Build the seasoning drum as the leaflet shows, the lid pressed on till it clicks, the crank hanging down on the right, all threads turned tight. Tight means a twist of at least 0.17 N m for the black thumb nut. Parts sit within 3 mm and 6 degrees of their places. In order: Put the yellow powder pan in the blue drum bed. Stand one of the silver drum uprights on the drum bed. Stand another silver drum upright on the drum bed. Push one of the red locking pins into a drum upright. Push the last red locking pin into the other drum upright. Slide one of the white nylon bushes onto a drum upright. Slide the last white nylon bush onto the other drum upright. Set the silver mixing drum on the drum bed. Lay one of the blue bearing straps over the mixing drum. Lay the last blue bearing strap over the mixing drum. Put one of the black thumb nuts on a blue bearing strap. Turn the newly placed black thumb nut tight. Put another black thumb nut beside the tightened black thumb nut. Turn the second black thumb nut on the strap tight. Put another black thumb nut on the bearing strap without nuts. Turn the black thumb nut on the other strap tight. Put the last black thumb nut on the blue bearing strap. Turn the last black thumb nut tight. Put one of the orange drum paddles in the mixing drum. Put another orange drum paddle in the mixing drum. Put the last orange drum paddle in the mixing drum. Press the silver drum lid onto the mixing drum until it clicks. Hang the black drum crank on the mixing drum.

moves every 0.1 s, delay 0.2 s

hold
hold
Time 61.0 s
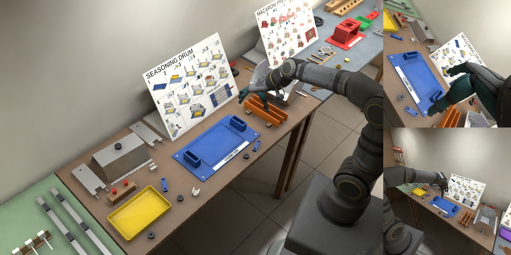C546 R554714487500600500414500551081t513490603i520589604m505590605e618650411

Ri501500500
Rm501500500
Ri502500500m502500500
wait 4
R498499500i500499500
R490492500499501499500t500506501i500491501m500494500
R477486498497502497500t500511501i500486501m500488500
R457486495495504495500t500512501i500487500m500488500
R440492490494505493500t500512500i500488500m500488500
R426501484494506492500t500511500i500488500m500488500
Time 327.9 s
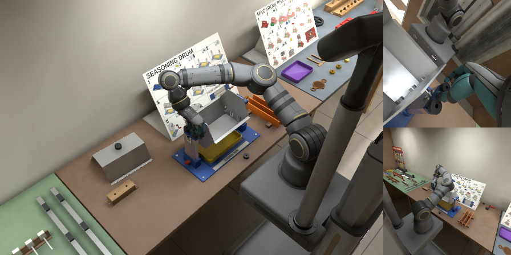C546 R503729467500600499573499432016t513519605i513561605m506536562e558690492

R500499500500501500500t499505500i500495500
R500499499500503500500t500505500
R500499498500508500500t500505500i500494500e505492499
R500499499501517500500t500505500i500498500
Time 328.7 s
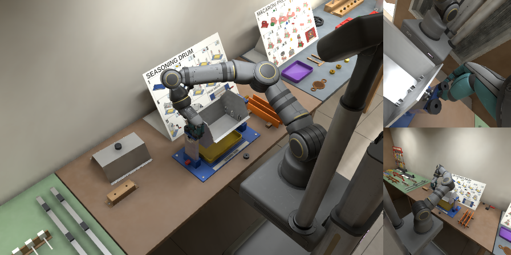C546 R502729467500600501562500422011t512523605i513556606m506536562e561687493

R501498500499578501500t503514496i502488497m500500497
R501498500499580501500
R501498500498581501500m500500497
R501498500498581501500
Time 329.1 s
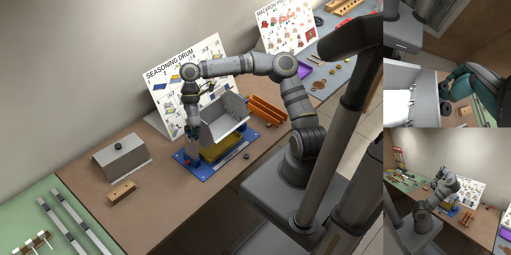C546 R502729467500600502496502400009t511524604i513554605m506536559e578681496

R501498500498580501500
R501498500499577501500t505514496m500500498
R500499500499574501500
R500501500500569501500
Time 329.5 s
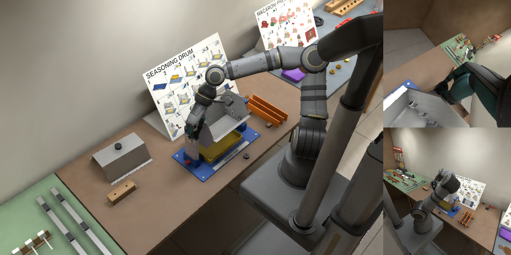C546 R502728467500600501422501437008t511524604i514554605m506536556e597665485

R500504500499564500500i501488496m500501499
R500505500499561500500
R500504500499561500500
R500502500500562500500
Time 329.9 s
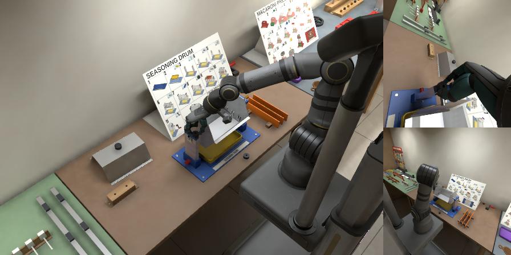C546 R502728467500600501400500508008t513525604i514554606m506537554e601652456

R499501500501567500500
R499501501501572501500
R499500501502577501500
R499500501502579501500
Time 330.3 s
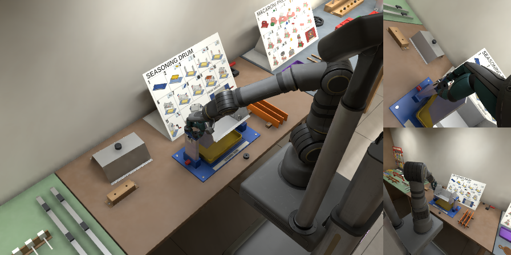C546 R503729466501600499425502566008t513525604i513555605m506537554e595650445

R499500501502580500500e434513487
R499501501501580500500
R500501500501580499500
R500501500501580499500
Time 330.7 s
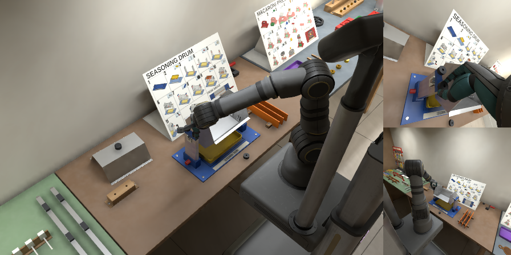C546 R502729467499600499497501600008t513525604i513554605m506537554e579651442

R500501500501580499500
R500501501500580499500
R500501501500580499500
R500501501499579499500
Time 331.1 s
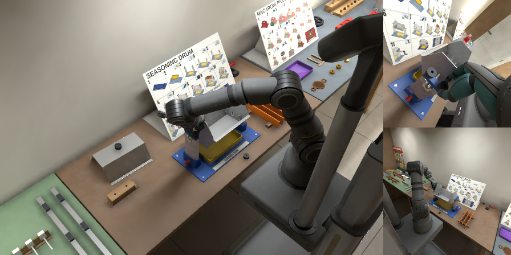C546 R503729466499600500573501568008t513525604i513555605m506537554e560659440

R500501501499570499500e475521503
R500501501499558499500e477522486
R499500501499538499500e483518479
R499499500500521500500
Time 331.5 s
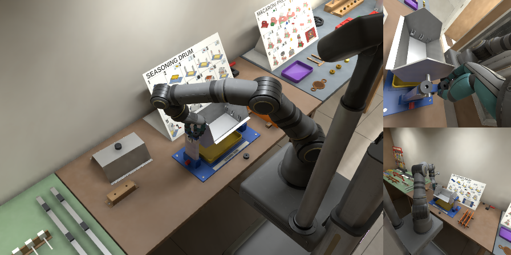C546 R503729467499600501600501492008t513525604i513554605m506537554e550666443

hold
R500500501
hold
hold
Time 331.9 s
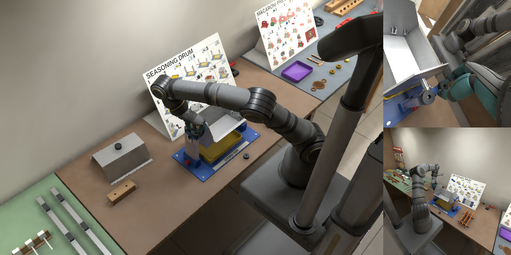C546 R502729466500600501592500460008t513525604i513555605m506537554e545670439

hold
R500500501500500500500
hold
hold
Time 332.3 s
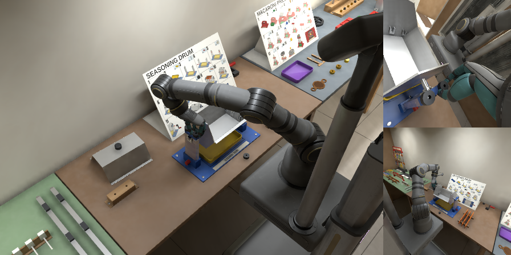C546 R502729467500600501591500459008t513525604i513555605m506537554e545670438

hold
R500500501499497501500t503509497i501490497m500501499
R500501501499493501500t501503499i500497499m500500499
R500501501499485501500t500499500i500501500m500499500
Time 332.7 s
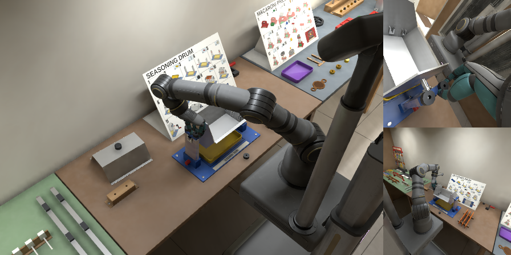C546 R502729467500600501591500459008t513525604i513555605m506537554e545671438

R500501501499474500500t500499500m500499501
R500500501500457500500t500498500i501501500
R500499501500440500500t500497500i501502500
R500499500500429500500t500496500i501502500
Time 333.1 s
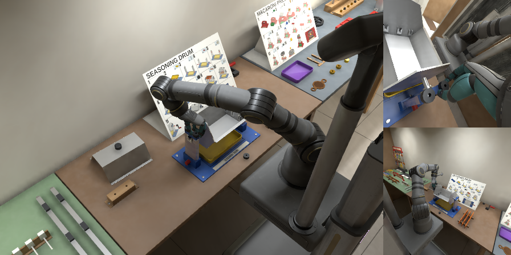C546 R502729467500600500595500470010t513524604i513557605m506537553e546670438

R500498500500423500500i500502500
R501498500501420500500m500500503
R501498500501419500500t500498501i499501500m500500505
R501499500501419500500m500500505
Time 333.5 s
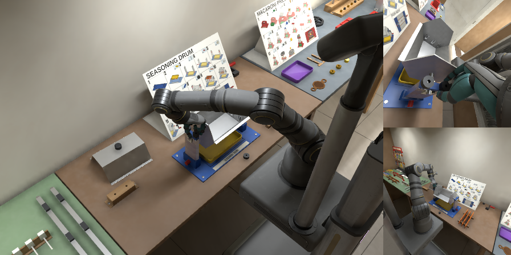C546 R502729467499600499594501535015t513520604i514559605m506537554e552665433

R500499500501419500500t500499500
R500499500501419500500m500500502
R500499499500419501500m500500502
R500500499500419501500m500500502
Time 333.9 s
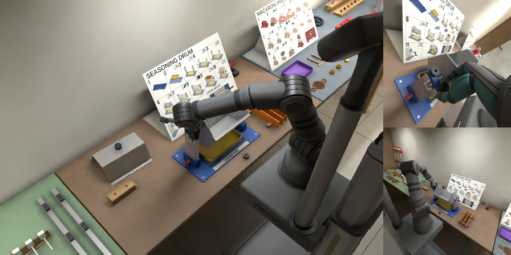C546 R502729467500600499536501593017t513518605i513560605m506537559e569655434

R500500499500420501500m500500502
R501500500500420501500e554502543
R501499500500420501500
R500498501501421501500e537517565
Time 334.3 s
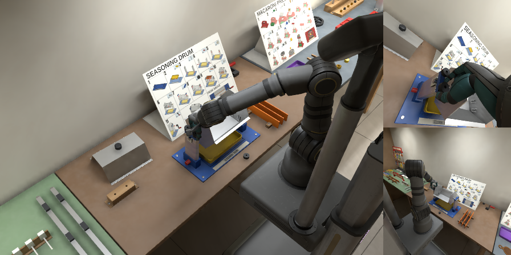C546 R502729467500600499453501588017t513518604i513560605m506536561e589650446

R499498502501423502500
R499499502500423502500e516555610
R500503502499422501500
R500507501500420499500
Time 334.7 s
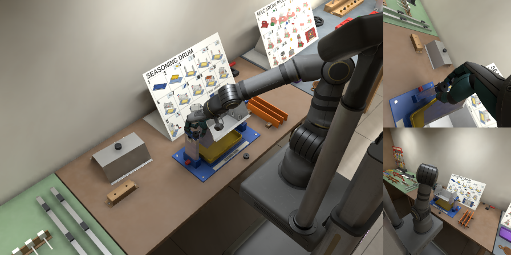C546 R503728467500600500403500524017t513518604i513560605m506536562e602653463

R500507500500419499500
R500505500500419500500
R500504500499419500500e436552529
R500502500499419500500e431531509
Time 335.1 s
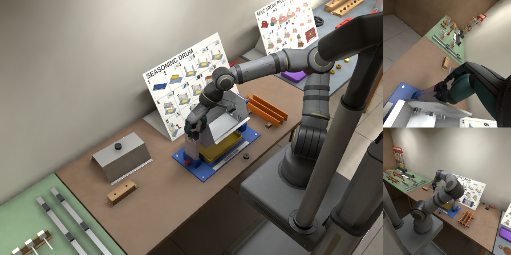C546 R502728467500600501417500445017t513518604i513560605m506536562e600676495

R500501500499419500500e428515493
R500499500500420500500e429503481
R500498500500421500500e434496472
R500496500500430500500e445491469
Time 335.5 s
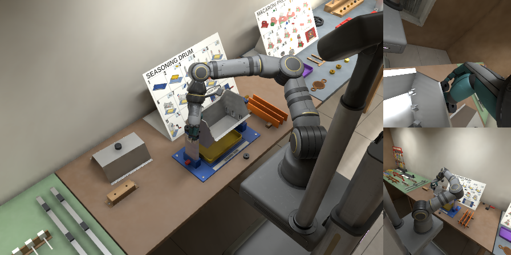C546 R502730467500600500487500401017t513518604i513560605m506536562e580690502

R500496500500443500500e457497475
R500496500500462501500t497500500e473502485
R499496500e486504493
Rt491500500
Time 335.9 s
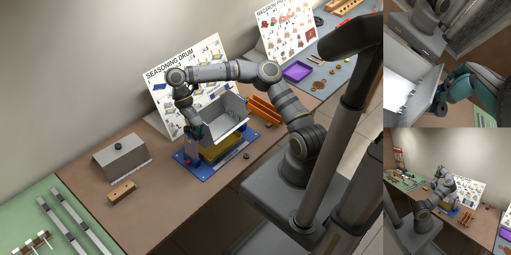C546 R503730467500600499560499420018t518518604i513560605m506536562e562689494

hold
Rt488500500
Rt487500500
Rt486499500
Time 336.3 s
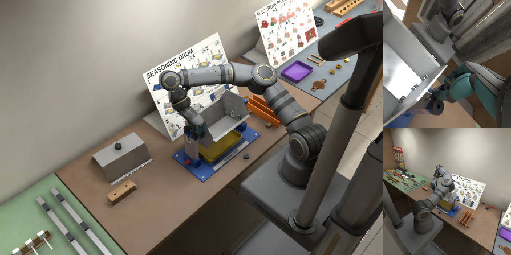C546 R503730467500600499573499432017t520519604i513560605m506536562e558690493

R498497498501501501500t490503500i500496500
R497496496501503501500t493505500i500495500
R497495495501508501500t493506500i500495500e504489497
R497495495501516501500t493506499i500495500e510486499
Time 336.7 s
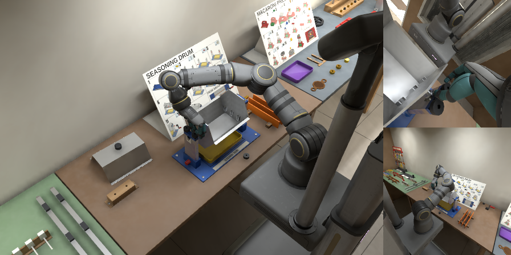C546 R503730467500600499573499432016t519519605i513560605m506536562e558690493

R498496496501530501500t492507499i500499500e521483504
R499497500501548501500t498502499i500498499e538483512
R500498501500564501500t499508498i501493498
R501498501499574501500t500511497i502489497m500500497
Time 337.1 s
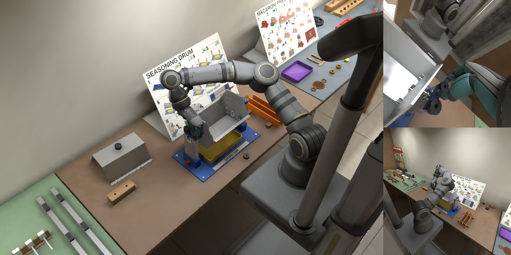C546 R502729466500600501563501423011t515523605i513556606m506536562e560687492

R501498501499579501500t501512497i501489497
R501497501499581501500t502514496i501488497
R501497500499581501500t503515495i501488496m500500497
R501498500499581502500
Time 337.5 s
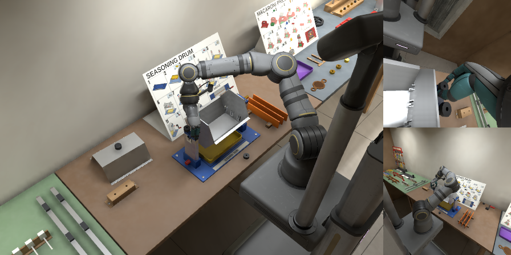C546 R502729466500600502498502400009t513524605i513554605m506537560e577680496

R501498500499580502500m500500497
R501497500499577502500m500500497
R500498501499574502500e517452407
R500500501499568501500
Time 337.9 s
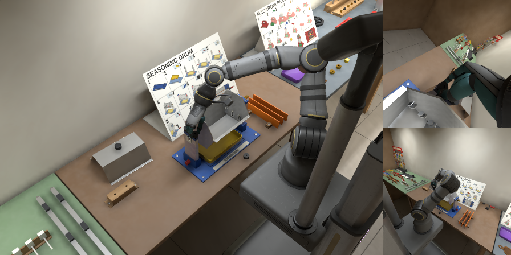C546 R502728466500600502423501436008t513524604i513554605m506537557e597665485

R500502500499563501500t503514496i502487496m500501498
R500503499499560500500
R500503499499560500500
R499502500499561501500
